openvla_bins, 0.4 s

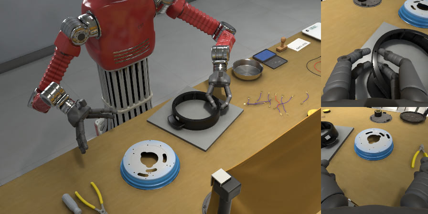R -218 100 1346, 78 62 5, -43 60 -68, 126, tips 18 -101 127, 18 103 128, -18 101 129, -18 -102 129. L 245 -2 1505, -7 98 -20, -99 -5 13, 17, tips 18 16 146, 18 -17 146, -18 -16 146, -18 7 144. Camera 1781, -5 -77 -64

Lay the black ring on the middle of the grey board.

128 128 128 128 128 128 255 128 128 128 128 128 128 128 128 128 128 128 128 128 85 115 128 128 128 102 128 140 128 128 117 128 128 116 128 128 143 128
